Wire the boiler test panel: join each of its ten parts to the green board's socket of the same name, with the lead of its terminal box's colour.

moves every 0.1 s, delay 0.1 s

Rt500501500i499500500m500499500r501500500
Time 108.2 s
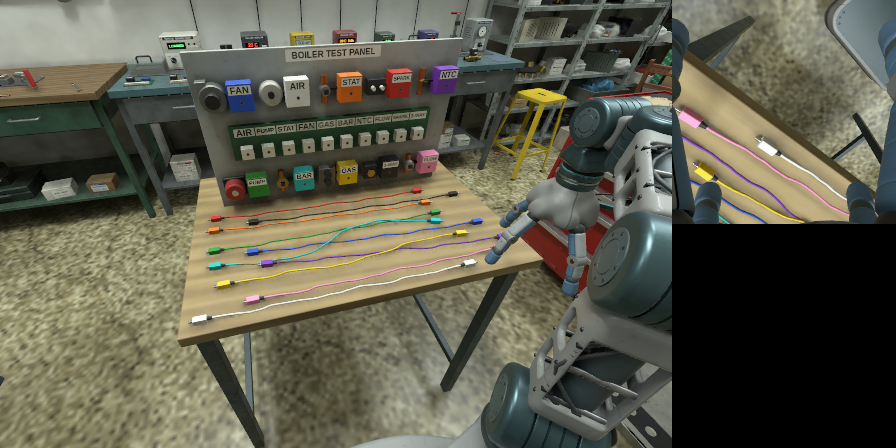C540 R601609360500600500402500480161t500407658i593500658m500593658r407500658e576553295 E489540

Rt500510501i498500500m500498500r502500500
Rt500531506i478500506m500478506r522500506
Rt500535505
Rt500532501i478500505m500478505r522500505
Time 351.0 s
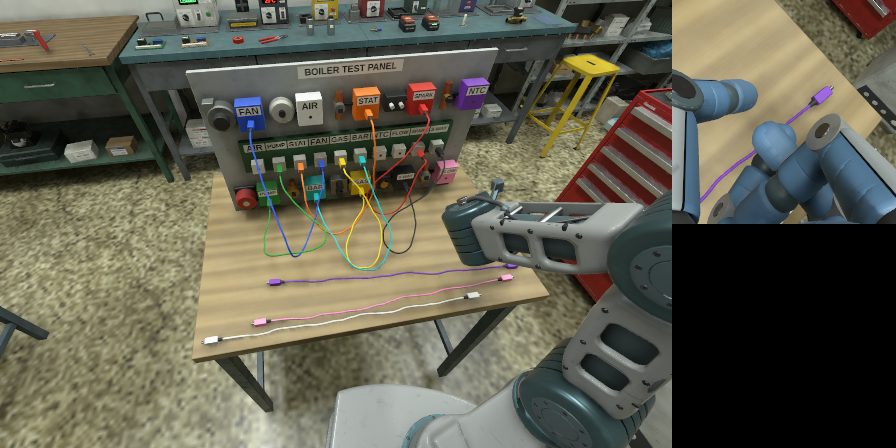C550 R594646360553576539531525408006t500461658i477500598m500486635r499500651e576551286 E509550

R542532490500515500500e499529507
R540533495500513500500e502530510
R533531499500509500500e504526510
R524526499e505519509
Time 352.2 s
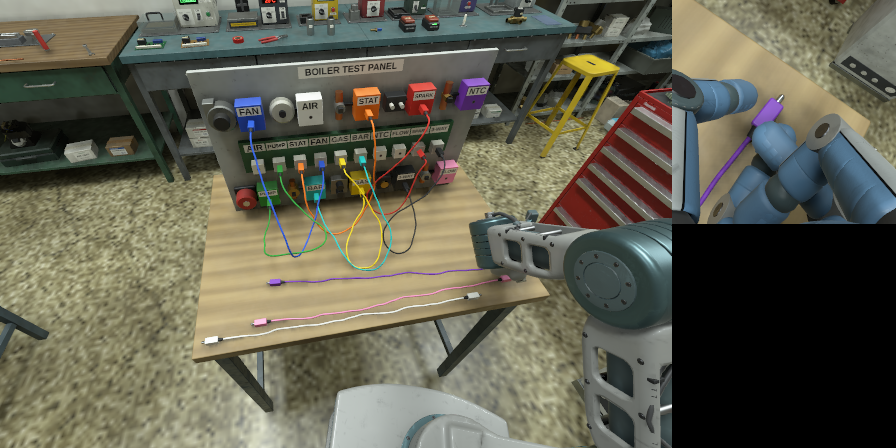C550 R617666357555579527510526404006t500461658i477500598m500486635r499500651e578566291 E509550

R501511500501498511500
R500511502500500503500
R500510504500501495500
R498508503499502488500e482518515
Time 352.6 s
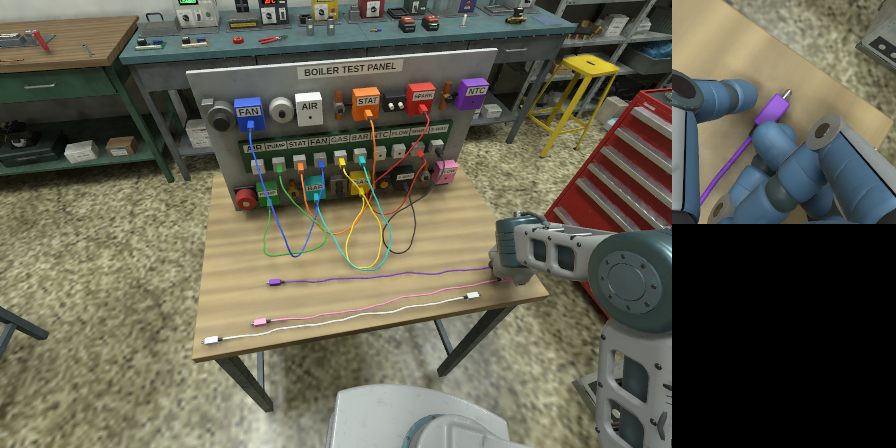C550 R617671358546584529509528404006t500461658i477500598m500486635r499500651e583566289 E509550

R497505501499502484500e476522515
R498502499499502488500e482517509
hold
hold
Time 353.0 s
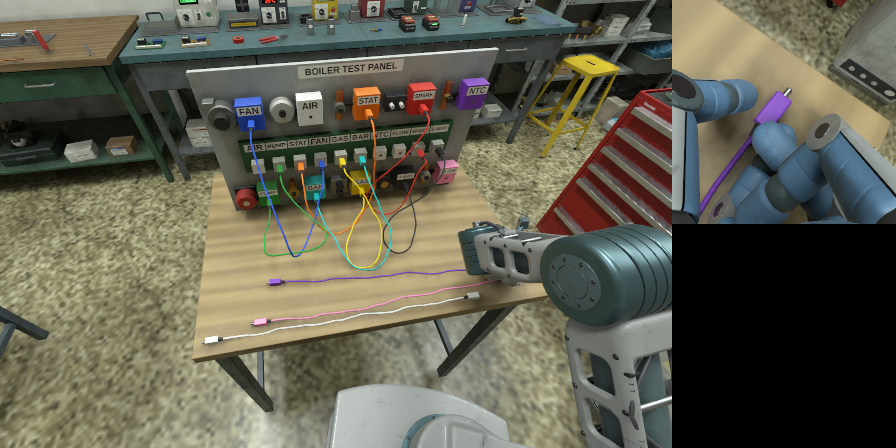C550 R617672358560576527511525404006t500461658i477500598m500486635r499500651e576572294 E509550

hold
Rt500514503
Rt500517501
Rt500525493
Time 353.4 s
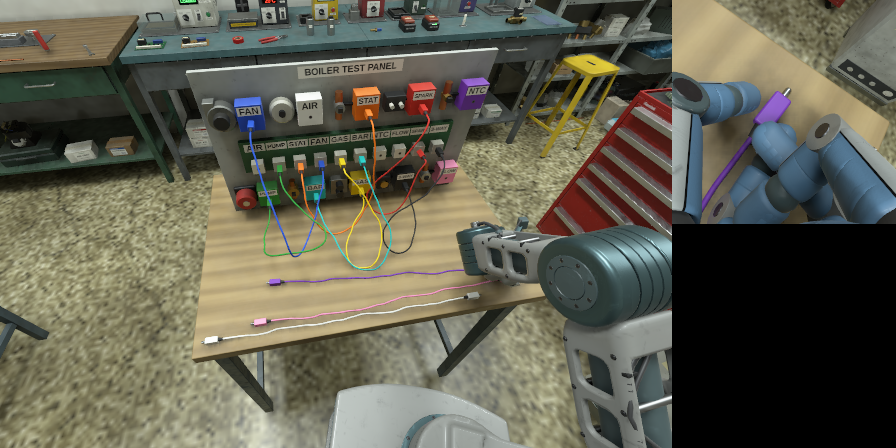C550 R617672358560575527511525404000t500468660i477500598m500486635r499500651e576573294 E509550

Rt500532484
Rt500532482
Rt500532482r506500495
Rr509500493
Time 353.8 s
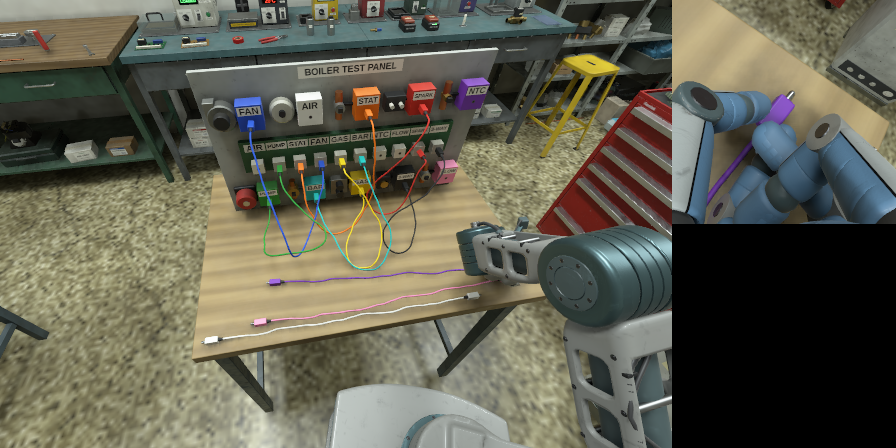C550 R617672358560575527511526404000t500474659i477500598m500486635r499500651e576573294 E509550

Rr511500491
Rr513500489
Rr515500488
Rr516500487
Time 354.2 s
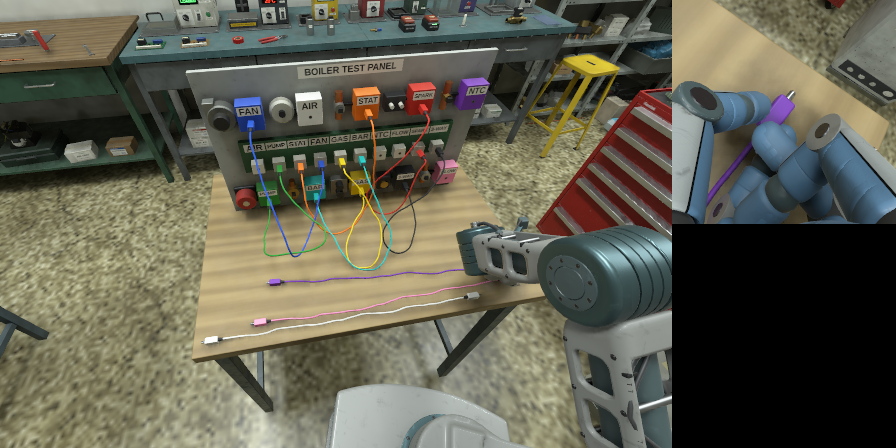C550 R617672358560575527511526404000t500474659i477500598m500486634r499500650e576573294 E509550

hold
hold
R498490500500499500500
R496479499500497500500
R492471499501491500500
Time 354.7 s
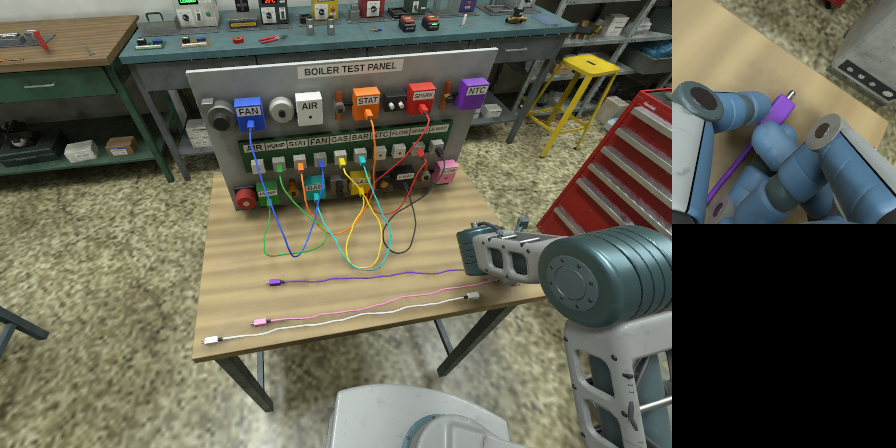C550 R616671358560575527511526404000t500474659i477500598m500485634r499500650e575572293 E509550

R488469498501485501500
R483470500502482501500
R480472501502481501500
R477475503501481501500
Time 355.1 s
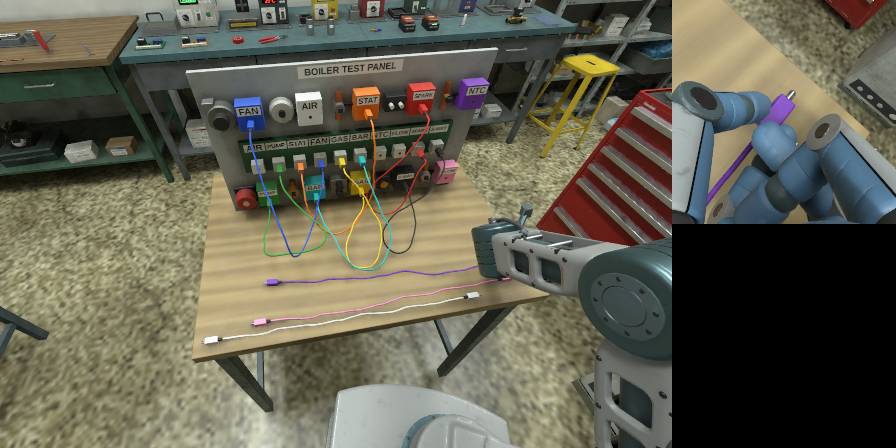C550 R611659358553575539529528408000t500474659i477500598m500485634r499500650e577563282 E509550

R476476504501481501500
R474478506502481501500
R474480508502481502500
R473482510501481502500
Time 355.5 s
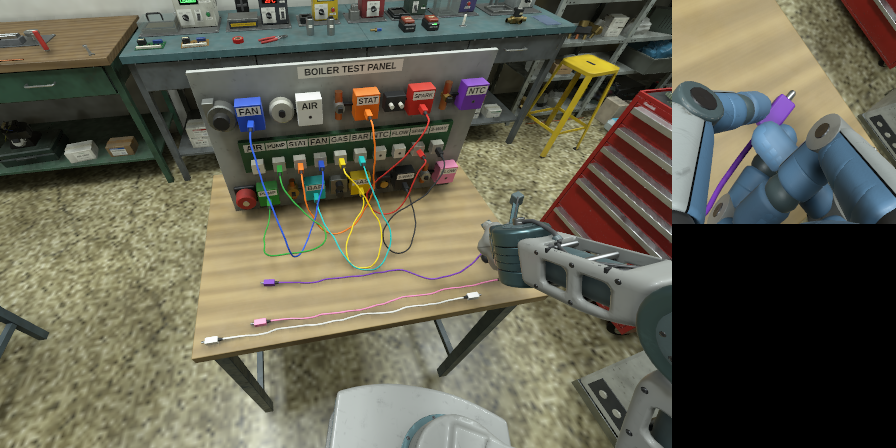C550 R601648360539574554553530420000t500474659i477500598m500485634r499500650e579556270 E509550

R473483512501481502500
R472484513501481502500
R472485514501481502500
R472487516501481502500
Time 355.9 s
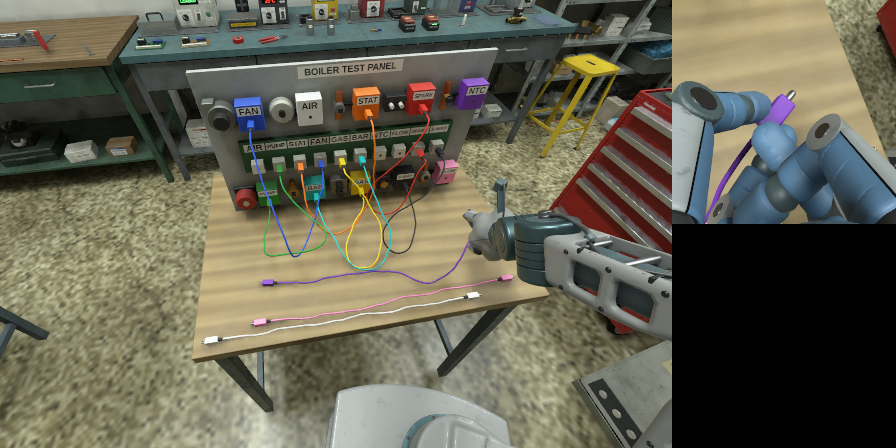C550 R589641365521574564572533438000t500474659i477500598m500485634r499500650e582553265 E509550

R473488518501481502500
R472490520501481502500
R473491521501481503500
R473492522501481503500
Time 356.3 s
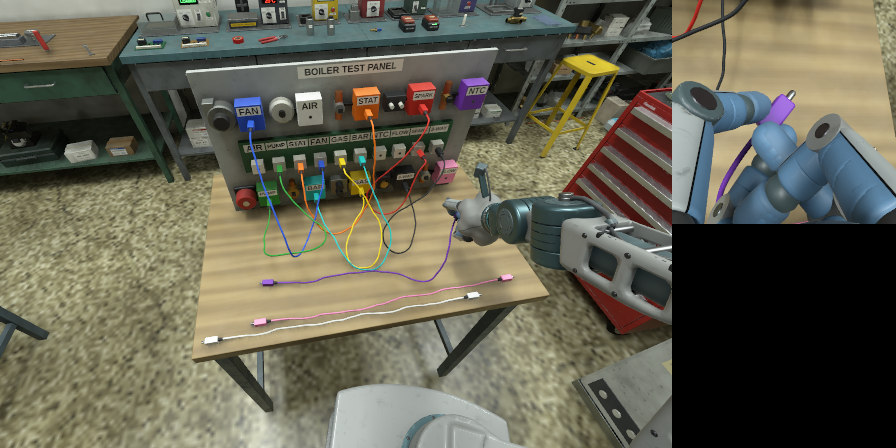C550 R576636372501574568585535461000t500474659i477500598m500485634r499500650e584553266 E509550

R474492523501481503500
R474494525500481502500
R474495526500481502500e504512529
R474496527500481503500
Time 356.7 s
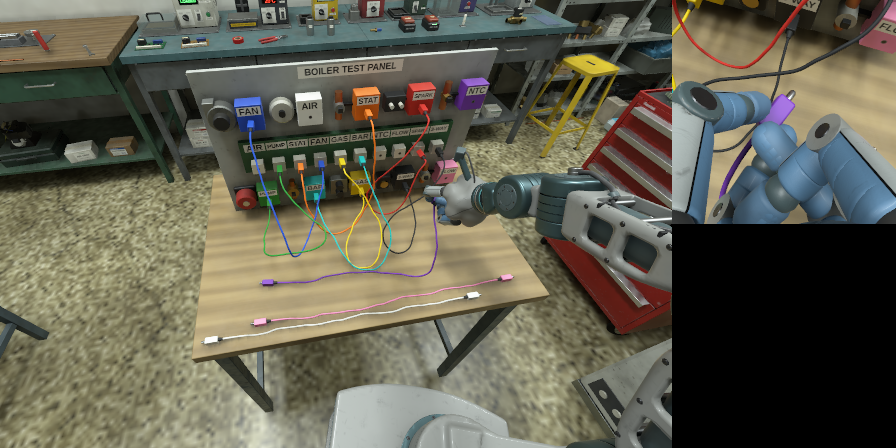C550 R564633382480573565591538485000t500474659i477500598m500485634r499500650e586554275 E509550

R476496527500481503500
R476497530500481502500
R475498532500482502500
R472497536500489502500
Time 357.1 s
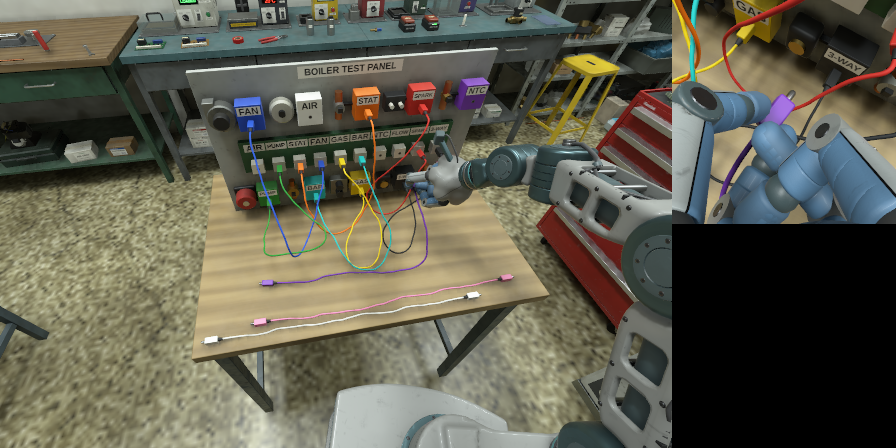C550 R553631394461573556591541511000t500474659i477500598m500485634r499500650e588560290 E509550

R470497539
R471497534
R478497524501500500500
R490498513
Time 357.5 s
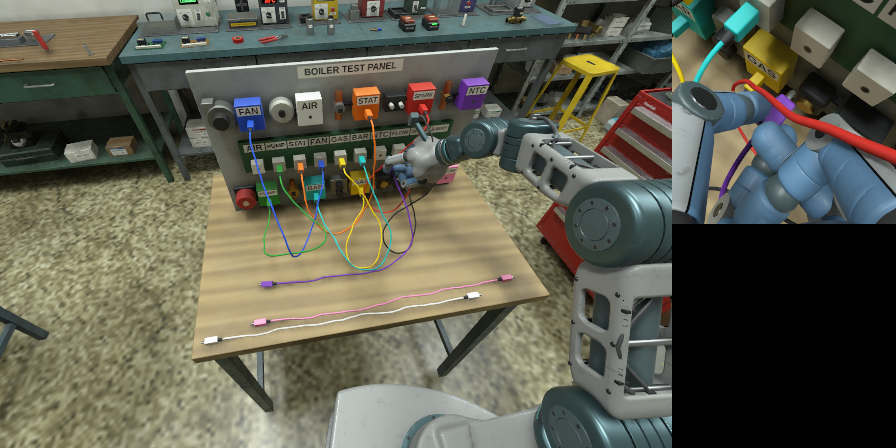C550 R542630407454572552588542520000t500474659i477500598m500485634r499500650e585566308 E509550

hold
hold
R500499499
hold
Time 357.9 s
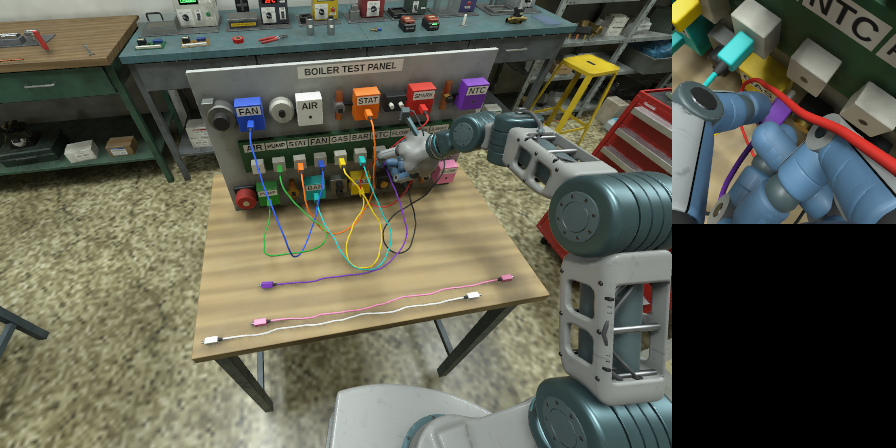C550 R538630412454572552588542520000t500474659i477500598m500485634r499500650e583567311 E509550

hold
hold
R500500506
R499500512499500500500
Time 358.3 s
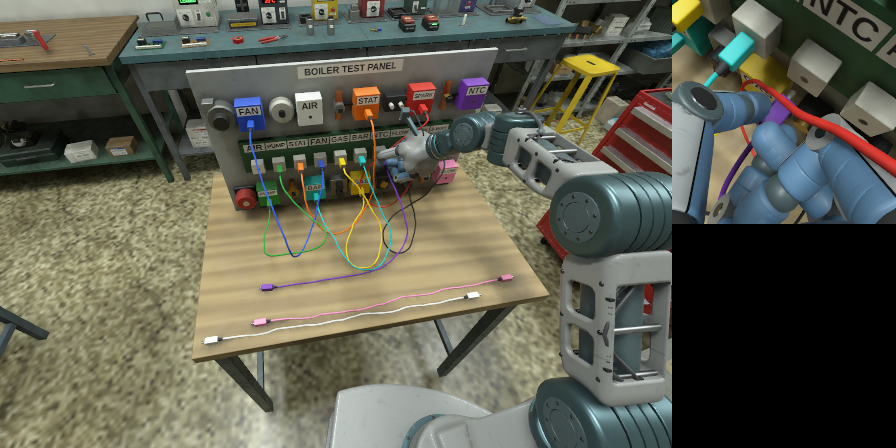C550 R538629412454572552588542520000t500474659i477500598m500485634r499500650e583567311 E509550

R498501513
R498501510
R499500506
hold
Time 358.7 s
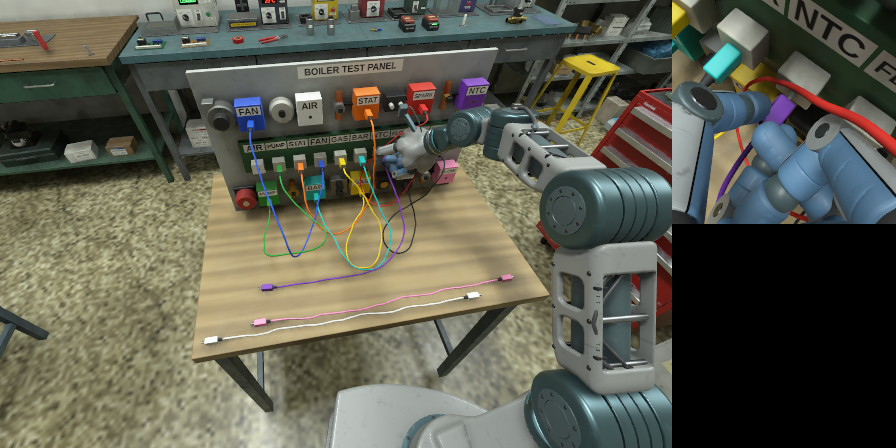C550 R537630416454572551588542520000t500474659i477500598m500485634r500500650e582569315 E509550

R500500504
hold
hold
hold
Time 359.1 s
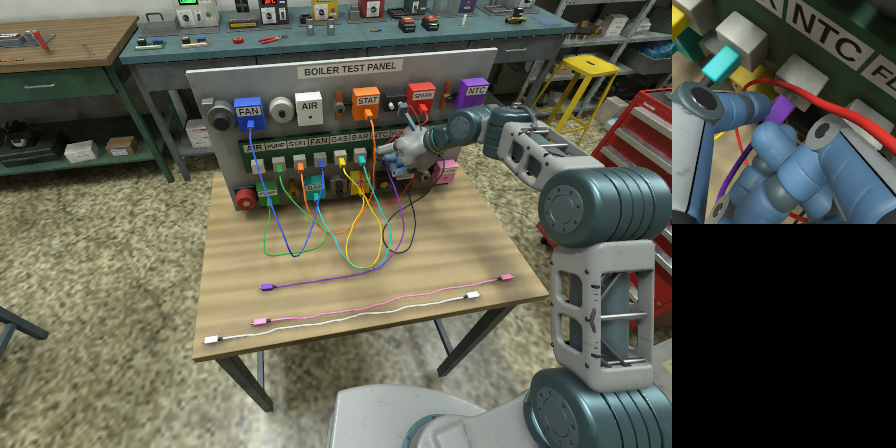C550 R537629416454572551588542520000t500474659i477500598m500485634r500500650e582569316 E509550

R500501506
R500501508
R500501508
R500501508
R500502508
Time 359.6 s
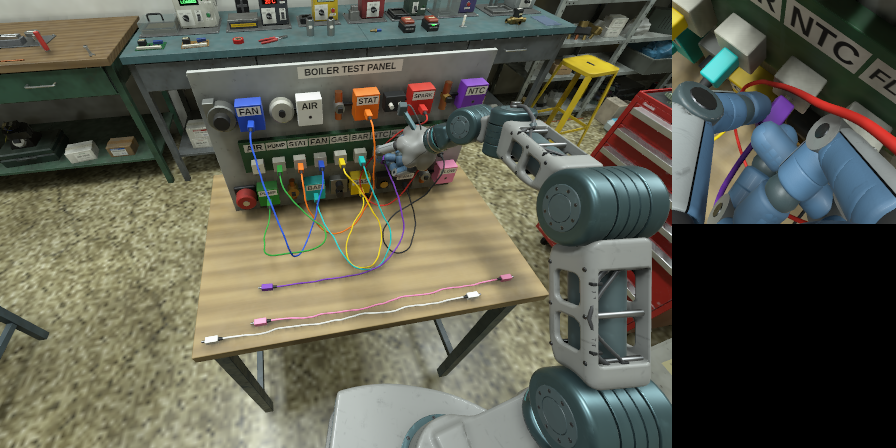C550 R537629417453572551588542521000t500474659i477500598m500485634r500500649e582569317 E509550

R500502509
hold
R500502510
hold
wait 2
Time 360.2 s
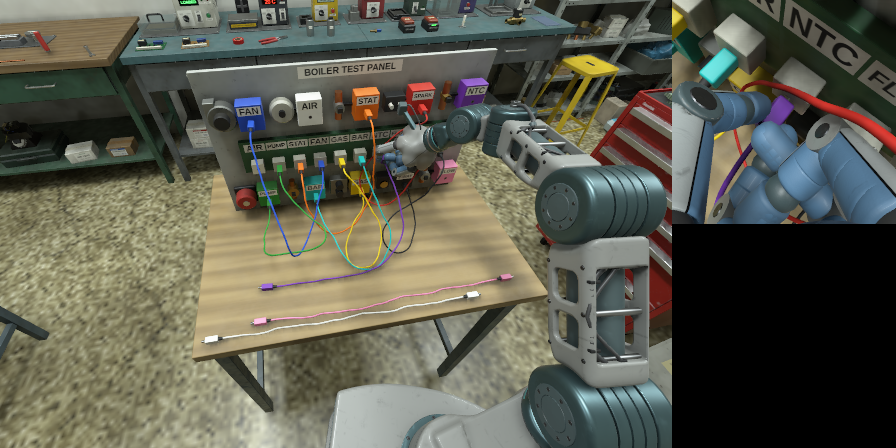C550 R537629418453572551588542521000t500474659i477500598m500485634r500500649e582570318 E509550

hold
hold
hold
R501500502
R500500497e500499494
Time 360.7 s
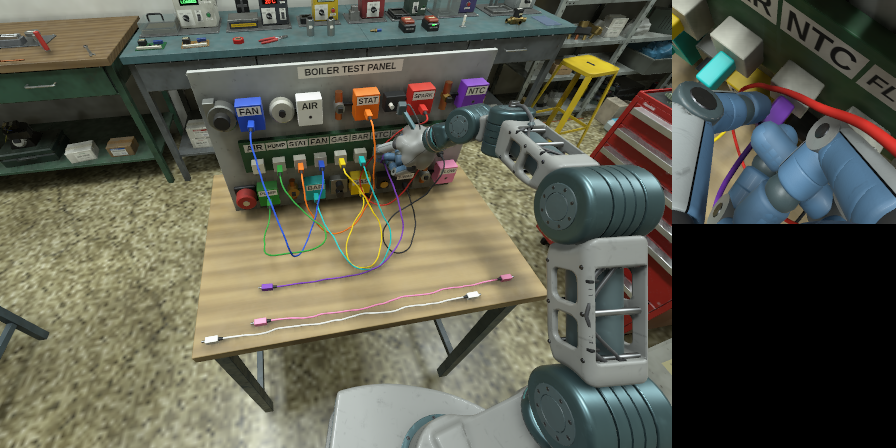C550 R537630418453572551588542521000t500474659i477500598m500485634r500500649e582570318 E509550

Re500500495
R500500497
hold
hold
